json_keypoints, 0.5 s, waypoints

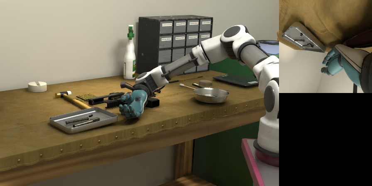R 773 -320 78, 26 88 41, -5 43 -90, 12, tips 15 33 124, 21 60 125, 4 60 125, -13 61 122. Camera 594 1193 501, 8 -97 -25, -100 -9 3
{"arm": {"points": [741.7, -424.8, 29.1, 773.8, -326.6, 92.1, 772.4, -312.9, 63.5], "thumb": [15.1, 33.4, 124.4], "index": [21.0, 60.0, 125.4], "middle": [4.2, 60.3, 125.2], "ring": [-13.0, 60.9, 121.7]}}

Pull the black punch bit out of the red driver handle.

{"arm": {"points": [744.2, -416.6, 10.1, 775.0, -318.4, 73.8, 773.7, -304.7, 45.7], "thumb": [15.4, 33.6, 123.9], "middle": [4.2, 60.2, 124.6]}}
